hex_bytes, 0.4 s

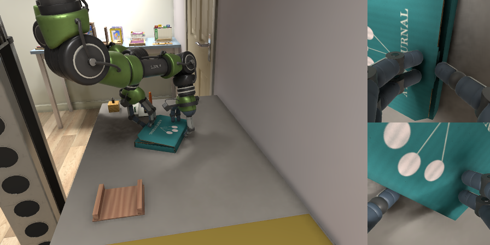R -16 422 765, -17 94 30, -46 -35 81, 65, tips 0 -41 145, 12 43 146, -12 40 146. L -144 408 764, 37 93 -10, -89 38 24, 13, tips 0 15 144, 12 -15 146, -12 -15 146. Base. Camera 453, -1 47 88, 100 1 0

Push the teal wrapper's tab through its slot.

80280680081B8087F49C98008197FF8007E48008007E57FF8088017CB9907FE803E168008458168007D28078007D6808800800800
